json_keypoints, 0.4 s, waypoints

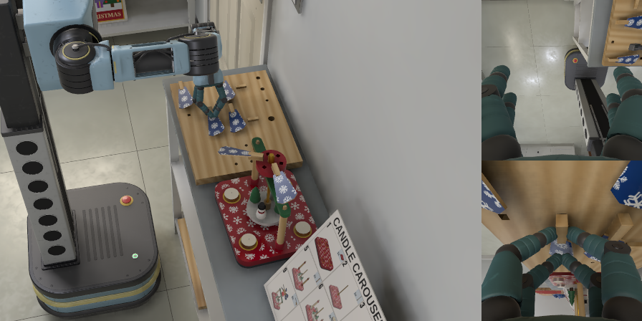R 410 -77 53, 1 -50 -87, 100 3 0, 7, tips 19 -11 130, 19 12 130, -19 5 131, -19 -6 131. L 402 255 319, 0 0 -100, 0 -100 0, 112, tips 19 66 131, 19 -66 131, -19 -66 131, -19 66 131. Base. Camera 125 -1450 1475, 17 63 -76, 97 -22 4
{"right": {"points": [408.5, -17.4, 156.6, 396.4, -77.7, 52.7, 423.2, -77.0, 52.6], "thumb": [18.6, -11.1, 130.1], "index": [18.6, 12.0, 130.1], "middle": [-18.6, 5.3, 130.8], "ring": [-18.6, -5.6, 130.6]}, "left": {"points": [402.3, 255.5, 439.4, 402.2, 189.6, 319.4, 402.0, 321.3, 319.4], "thumb": [18.6, 66.1, 131.0], "index": [18.6, -66.1, 131.0], "middle": [-18.6, -66.1, 131.0], "ring": [-18.6, 66.1, 131.0]}, "base": [0.0, 0.0, 0.000]}

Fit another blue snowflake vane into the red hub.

{"right": {"points": [398.0, -58.0, 301.4, 415.3, -116.8, 197.8, 433.2, -107.9, 197.6], "thumb": [18.6, -2.1, 126.2], "index": [18.6, -2.4, 124.0], "middle": [-18.6, -10.6, 122.6], "ring": [-18.6, 10.2, 122.4]}, "left": {"points": [402.2, 255.3, 439.4, 402.2, 189.4, 319.5, 402.0, 321.1, 319.4]}, "base": [-0.1, 0.0, 0.000]}
